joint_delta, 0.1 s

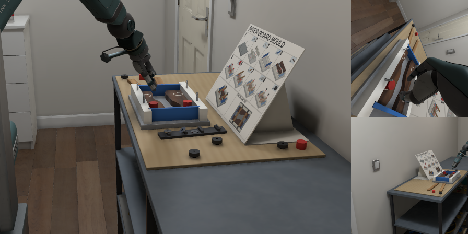R joints 46 34 98 6 -43, 493 -467 990, -16 -43 -89, 97 -22 -6, 19, tips 15 23 125, 15 71 126, 6 43 74. Torso joints 655. Base. Camera -944 -246 1405, 92 -19 -34, -19 -98 2

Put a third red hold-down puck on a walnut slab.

R520506492500542505t500496500i500503500m500500500 B500500500
